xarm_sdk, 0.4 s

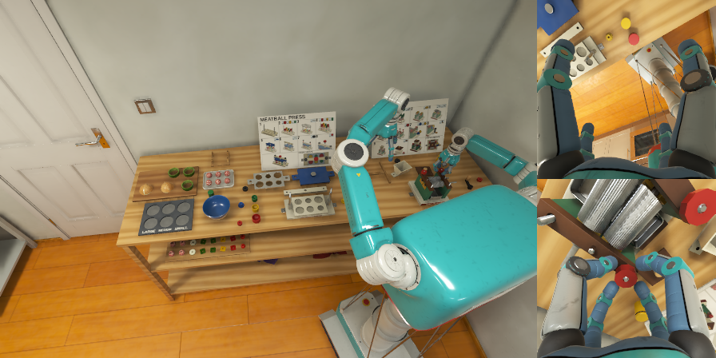R 441 -471 124, 1 2 -100, 94 -33 1, 31, tips 0 -23 123, 22 0 123, 0 22 123, -22 0 123. L 468 -39 417, 1 0 -100, -1 -100 0, 126, tips 0 73 123, 73 0 123, 0 -73 123, -73 0 123. Base. Camera -163 640 1211, 62 -21 -76, -36 -93 -4
right.set_servo_cartesian([440.5, -471.0, 124.2, 179.6, -1.1, 70.5])
right.set_gripper_position(210)
right.move_thumb(0.0, -22.5, 123.3)
right.move_index(22.5, 0.0, 122.7)
right.move_middle(0.0, 22.0, 123.3)
right.move_ring(-22.0, 0.0, 123.3)
left.set_servo_cartesian([468.1, -39.4, 417.4, -179.9, -0.3, -0.4])
left.set_gripper_position(850)
left.move_thumb(0.0, 72.7, 123.1)
left.move_index(72.8, 0.0, 123.1)
left.move_middle(0.0, -72.8, 123.1)
left.move_ring(-72.8, 0.0, 123.1)
base.move(0.0, 0.0, 0.0)

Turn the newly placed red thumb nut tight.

right.set_servo_cartesian([441.1, -471.0, 125.5, 178.5, -0.5, 122.7])
right.set_gripper_position(212)
right.move_thumb(0.0, -22.6, 123.4)
right.move_index(22.6, 0.0, 122.7)
right.move_middle(0.0, 21.7, 123.4)
right.move_ring(-21.4, 0.0, 123.2)
left.set_servo_cartesian([468.0, -39.4, 417.5, -179.9, -0.3, -0.4])
